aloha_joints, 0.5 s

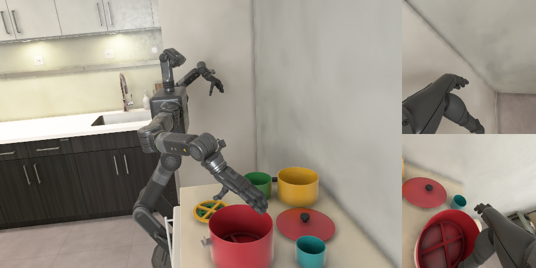R joints 81 97 -72 54 98 -62 -21, 295 -804 186, 0 -1 -100, 91 -42 0, 96, tips 15 -35 108, 21 129 107, 4 129 109, -13 123 108, -32 121 88. L joints 117 113 -79 124 -107 99 -138, 244 548 272, 1 0 -100, -77 -64 0, 96, tips 15 12 123, 21 -106 124, 4 -106 125, -13 -107 122, -28 -104 102. Torso joints 367. Base. Camera 250 -1626 721, -6 94 -33, 100 4 -9
[2.045, 1.967, -1.387, 2.157, -1.873, 1.735, -2.405, 1.00, 0.015, 0.012, 0.123, 0.021, -0.106, 0.124, 0.004, -0.106, 0.125, -0.013, -0.107, 0.122, -0.028, -0.104, 0.102, 1.410, 1.692, -1.261, 0.936, 1.708, -1.087, -0.359, 1.00, 0.015, -0.035, 0.108, 0.021, 0.129, 0.107, 0.004, 0.129, 0.109, -0.013, 0.123, 0.108, -0.032, 0.121, 0.088, 0.367, 0.000, 0.000, 0.000]

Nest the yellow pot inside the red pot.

[2.045, 1.967, -1.388, 2.156, -1.873, 1.735, -2.404, 1.00, 0.015, 0.012, 0.123, 0.021, -0.106, 0.124, 0.004, -0.106, 0.125, -0.013, -0.107, 0.122, -0.028, -0.104, 0.102, 1.367, 1.695, -1.258, 1.139, 1.606, -1.059, -0.105, 1.00, 0.015, -0.021, 0.119, 0.021, 0.110, 0.122, 0.004, 0.111, 0.123, -0.013, 0.111, 0.119, -0.028, 0.106, 0.101, 0.367, 0.000, 0.000, 0.000]
